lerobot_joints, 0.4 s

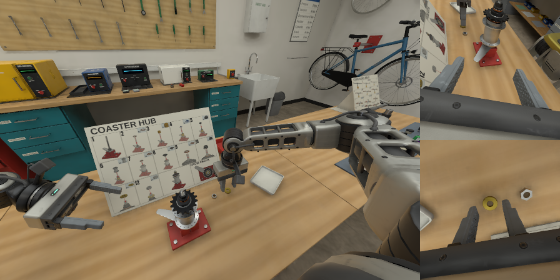R joints 80 61 -97 112 -101 78 -122, 394 -259 32, 0 0 -100, 9 100 0, 38. L joints 65 47 -74 84 -38 77 -90, 414 98 141, -37 -85 -37, -92 40 0, 79. Torso joints 433. Base. Camera 119 -40 475, 74 -38 -56, -45 -89 0
{"right_j1.pos": 79.9, "right_j2.pos": 60.7, "right_j3.pos": -96.7, "right_j4.pos": 112.5, "right_j5.pos": -100.9, "right_j6.pos": 77.6, "right_j7.pos": -121.8, "right_grip.pos": 35, "left_j1.pos": 64.6, "left_j2.pos": 47.1, "left_j3.pos": -74.4, "left_j4.pos": 84.5, "left_j5.pos": -37.8, "left_j6.pos": 76.9, "left_j7.pos": -90.3, "left_grip.pos": 72, "t1.pos": 433.3, "forward.pos": 0.0, "left.pos": 0.0, "turn_left.pos": 0.0}

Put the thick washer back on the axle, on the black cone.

{"right_j1.pos": 77.7, "right_j2.pos": 60.1, "right_j3.pos": -97.6, "right_j4.pos": 111.2, "right_j5.pos": -102.7, "right_j6.pos": 75.3, "right_j7.pos": -121.9, "right_grip.pos": 35, "left_j1.pos": 64.6, "left_j2.pos": 47.1, "left_j3.pos": -74.4, "left_j4.pos": 84.5, "left_j5.pos": -37.8, "left_j6.pos": 76.9, "left_j7.pos": -90.3, "left_grip.pos": 72, "t1.pos": 433.4, "forward.pos": -0.2, "left.pos": 0.0, "turn_left.pos": 0.0}
